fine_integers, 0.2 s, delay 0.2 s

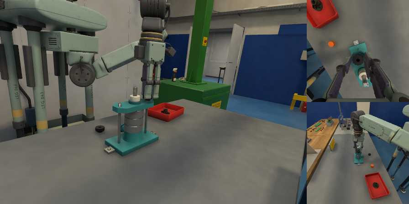R 639 -98 161, 0 0 -100, 83 -55 0, 37. Base. Camera 899 -559 273, -44 86 -27, 88 47 7
63924,-9784,16121,27678,14846,-10,3660,0,0,0

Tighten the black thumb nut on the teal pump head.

63916,-9777,16125,27515,15140,-12,0,-13,-3,0
